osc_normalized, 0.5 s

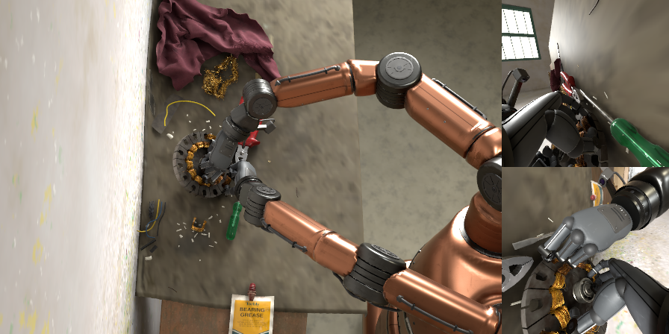R 651 -294 56, 58 -9 -81, 17 99 1, 39, tips 11 3 92, 13 71 93, 6 37 62, -9 34 55. L 599 -272 18, 63 -15 -76, 33 94 9, 14, tips 13 -20 92, 14 -56 94, 6 -38 53, -9 -36 47. Camera 583 485 1803, -2 -41 -91, -100 -1 2

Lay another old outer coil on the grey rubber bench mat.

[0.000, 0.000, 0.000, 0.000, 0.000, 0.000, -0.16, 0.008, 0.000, 0.000, -0.006, -0.001, 0.003, 0.000, 0.000, 0.000, 0.000, 0.000, 0.000, -0.009, -0.002, 0.017, 0.000, 0.000, 0.000, 1.00, 0.003, -0.006, -0.004, 0.000, 0.000, 0.000, 0.000, 0.000, 0.000, 0.000, 0.000, 0.000]
